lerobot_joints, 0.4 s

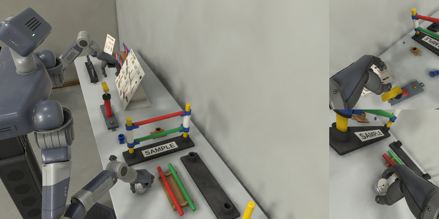R joints 100 45 -132 115 13 -50 31, 366 -192 29, 0 -1 -100, 97 25 0, 64, tips 15 7 124, 24 86 126, 6 86 125, -10 40 66, -21 39 59. L joints 86 69 -50 121 74 -100 19, 379 357 344, -1 0 -100, -100 1 1, 46, tips 15 -16 124, 23 -77 126, 7 -77 125, -10 -40 66, -21 -39 59. Torso joints 602. Base. Camera 168 -906 1012, 32 74 -59, 92 -38 2
{"right_j1.pos": 99.6, "right_j2.pos": 44.7, "right_j3.pos": -132.1, "right_j4.pos": 114.9, "right_j5.pos": 13.4, "right_j6.pos": -49.6, "right_j7.pos": 31.0, "right_grip.pos": 66, "right_thumb_x.pos": 14.9, "right_thumb_y.pos": 7.4, "right_thumb_z.pos": 124.4, "right_index_x.pos": 23.8, "right_index_y.pos": 86.0, "right_index_z.pos": 125.5, "right_middle_x.pos": 6.5, "right_middle_y.pos": 86.4, "right_middle_z.pos": 125.1, "right_ring_x.pos": -9.6, "right_ring_y.pos": 40.1, "right_ring_z.pos": 66.5, "right_little_x.pos": -21.0, "right_little_y.pos": 39.3, "right_little_z.pos": 59.4, "left_j1.pos": 86.2, "left_j2.pos": 68.8, "left_j3.pos": -49.9, "left_j4.pos": 120.8, "left_j5.pos": 74.0, "left_j6.pos": -100.5, "left_j7.pos": 18.6, "left_grip.pos": 48, "left_thumb_x.pos": 15.0, "left_thumb_y.pos": -16.2, "left_thumb_z.pos": 124.3, "left_index_x.pos": 23.1, "left_index_y.pos": -77.2, "left_index_z.pos": 125.7, "left_middle_x.pos": 6.8, "left_middle_y.pos": -77.5, "left_middle_z.pos": 125.2, "left_ring_x.pos": -9.8, "left_ring_y.pos": -40.2, "left_ring_z.pos": 65.6, "left_little_x.pos": -21.1, "left_little_y.pos": -39.5, "left_little_z.pos": 59.4, "t1.pos": 601.6, "forward.pos": 0.0, "left.pos": 0.0, "turn_left.pos": 0.0}

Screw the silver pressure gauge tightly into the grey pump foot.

{"right_j1.pos": 99.5, "right_j2.pos": 44.5, "right_j3.pos": -132.0, "right_j4.pos": 114.8, "right_j5.pos": 13.4, "right_j6.pos": -49.7, "right_j7.pos": 30.9, "right_grip.pos": 52, "right_thumb_x.pos": 15.0, "right_thumb_y.pos": 14.7, "right_thumb_z.pos": 124.4, "right_index_x.pos": 23.8, "right_index_y.pos": 78.3, "right_index_z.pos": 125.5, "right_middle_x.pos": 6.5, "right_middle_y.pos": 78.3, "right_middle_z.pos": 125.2, "right_ring_x.pos": -9.7, "right_ring_y.pos": 39.5, "right_ring_z.pos": 65.9, "right_little_x.pos": -21.5, "right_little_y.pos": 39.0, "right_little_z.pos": 58.5, "left_j1.pos": 86.1, "left_j2.pos": 68.9, "left_j3.pos": -49.9, "left_j4.pos": 120.8, "left_j5.pos": 74.0, "left_j6.pos": -100.5, "left_j7.pos": 18.6, "left_grip.pos": 48, "left_thumb_x.pos": 15.2, "left_thumb_y.pos": -15.4, "left_thumb_z.pos": 124.3, "left_index_x.pos": 23.1, "left_index_y.pos": -78.0, "left_index_z.pos": 125.7, "left_middle_x.pos": 6.7, "left_middle_y.pos": -77.6, "left_middle_z.pos": 125.1, "left_ring_x.pos": -9.9, "left_ring_y.pos": -40.2, "left_ring_z.pos": 65.7, "left_little_x.pos": -21.6, "left_little_y.pos": -39.5, "left_little_z.pos": 58.7, "t1.pos": 601.6, "forward.pos": 0.0, "left.pos": -0.1, "turn_left.pos": 0.0}
